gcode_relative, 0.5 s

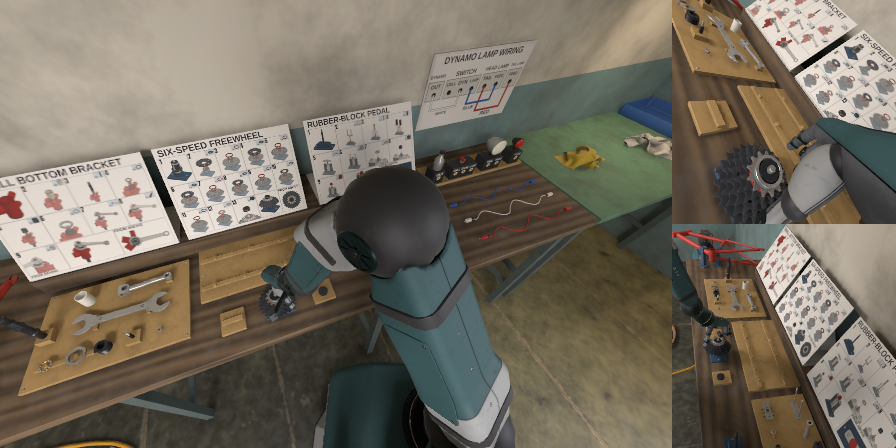R 336 379 94, 1 1 -100, 61 79 1, 72, tips 15 -12 123, 15 106 123, 6 44 74. Base. Camera 17 181 796, 64 7 -77, 10 -99 0

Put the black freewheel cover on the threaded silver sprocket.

G91 G1 X16.1 Y-31.4 Z-0.8 A0.1 B0.2 C-4.2 S50.4
M100 (thumb) -0.1 14.1 0.9
M100 (index) -0.1 -19.5 -3.4
